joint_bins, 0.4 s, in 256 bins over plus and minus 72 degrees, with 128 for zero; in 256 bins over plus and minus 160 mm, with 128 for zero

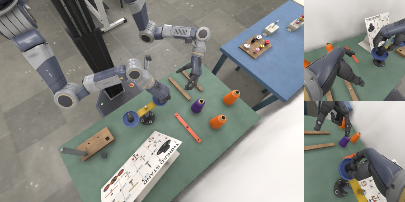R joints 1 39 -64 85 17 -70 31, 459 115 204, 0 0 -100, 81 58 0, 27, tips 16 25 125, 25 67 126, 7 66 126, -10 40 66, -21 39 59. L joints 53 21 -21 81 58 -93 -28, 454 274 203, -16 -59 -79, -96 26 0, 96, tips 15 11 124, 24 -103 125, 6 -104 125, -10 -40 66, -22 -39 60. Torso joints 691. Base. Camera 699 -112 900, -33 23 -92, 61 79 -1

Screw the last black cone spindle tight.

128 128 128 128 128 128 127 24 132 152 116 126 119 123 127 118 122 128 128 125 129 128 126 128 128 128 128 128 128 128 255 128 128 128 128 128 128 128 128 128 128 128 128 128 128 128 128 128 128 128
